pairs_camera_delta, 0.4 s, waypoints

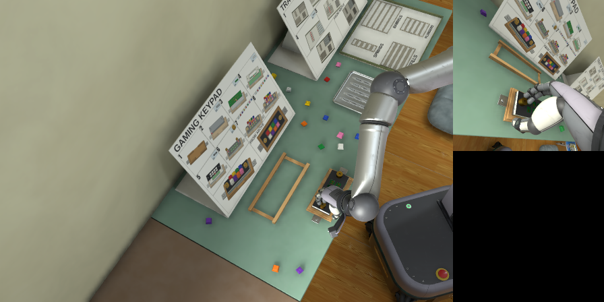R 282 160 1350, 10 52 85, -51 -71 49, 42, tips 12 13 104, 21 70 106, 5 67 106, -8 34 55. Base. Camera 1312, -10 -52 -85

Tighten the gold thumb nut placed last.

position x=+12 y=-21 z=+11 rotation rx=-6.3 ry=-30.8 rz=-51.0 grip=-2 thumb thumb_x=+0 thumb_y=+0 thumb_z=+0 index index_x=+0 index_y=-3 index_z=+0 middle middle_x=+0 middle_y=+0 middle_z=-1 ring ring_x=+0 ring_y=+0 ring_z=+0 | base forward=+0 left=+0 turn_left=+0.0
